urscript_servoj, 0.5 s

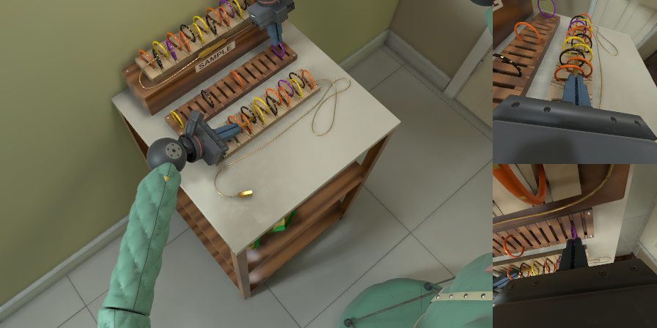R joints 98 30 -97 76 109 -98 49, 888 -151 78, -26 2 -97, -5 -100 0, 3. L joints 80 52 -87 102 -40 46 -69, 778 96 36, -5 -90 -43, -100 5 0, 2. Torso joints 481. Camera 337 422 1017, 32 -26 -91, -67 -74 -2
servoj([1.7146, 0.5301, -1.6970, 1.3281, 1.8958, -1.7111, 0.8525]) # right
rq_move(247) # right
servoj([1.3927, 0.8998, -1.5145, 1.7766, -0.6933, 0.8071, -1.2117]) # left
rq_move(249) # left
set_torso([0.481])

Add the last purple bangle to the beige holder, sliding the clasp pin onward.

servoj([1.7959, 0.5294, -1.6791, 1.4618, 1.9075, -1.6875, 1.0193]) # right
rq_move(254) # right
servoj([1.3866, 0.9125, -1.5100, 1.7810, -0.6888, 0.8130, -1.2191]) # left
rq_move(233) # left
